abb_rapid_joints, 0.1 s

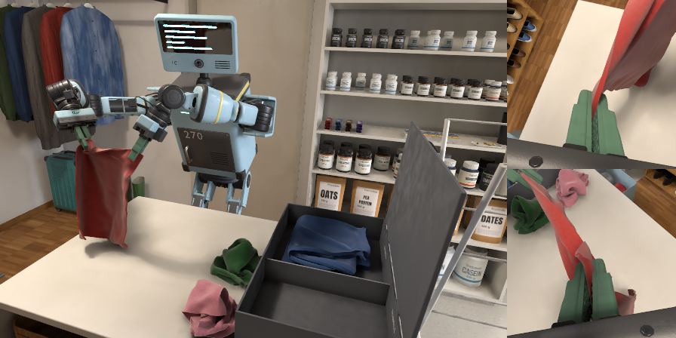R joints 116 32 -73 68 -71 66 -30, 669 -119 1164, 32 67 -67, 90 -43 1, 4. L joints 122 20 -81 67 -90 69 -35, 679 55 1151, 43 -39 -81, -90 -19 -39, 3. Torso joints 443. Base. Camera 1453 667 1467, -90 -28 -35, -31 95 4
T_ROB_R: MoveAbsJ [116.4,32.0,-73.3,67.9,-71.5,66.4,-30.0], vmax, fine, tool0;
T_ROB_R: g_MoveTo 4.5;
T_ROB_L: MoveAbsJ [122.5,19.8,-81.3,66.8,-89.9,69.5,-35.2], vmax, fine, tool0;
T_ROB_L: g_MoveTo 2.8;
Set_torso [442.8];
Set_base [0.0,0.0,0.0];

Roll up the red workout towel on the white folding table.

T_ROB_R: MoveAbsJ [114.2,32.3,-73.5,68.5,-72.3,64.5,-30.9], vmax, fine, tool0;
T_ROB_R: g_MoveTo 0.6;
T_ROB_L: MoveAbsJ [120.7,20.5,-81.6,67.6,-90.7,67.8,-35.9], vmax, fine, tool0;
T_ROB_L: g_MoveTo 0.0;
